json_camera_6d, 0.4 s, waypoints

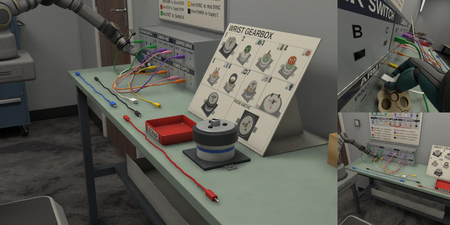R -104 -210 1989, 55 74 37, 37 19 -91, 6, tips 15 25 105, 14 49 105, 6 38 53. Base. Camera 1224, -4 -95 -30
{"arm": {"position": [-0.104, -0.210, 1.989], "rotation": [0.747, -0.642, 0.171, 0.368, 0.185, -0.911], "gripper": 0.006, "thumb": [0.015, 0.025, 0.105], "index": [0.014, 0.049, 0.105], "middle": [0.006, 0.038, 0.053]}, "base": [0.000, 0.000, 0.000]}

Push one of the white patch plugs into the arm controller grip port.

{"arm": {"position": [-0.099, -0.211, 1.991], "rotation": [0.747, -0.643, 0.171, 0.369, 0.186, -0.911], "gripper": 0.000, "thumb": [0.017, 0.045, 0.097], "index": [0.017, 0.029, 0.097], "middle": [0.005, 0.038, 0.053]}, "base": [0.000, 0.000, 0.000]}
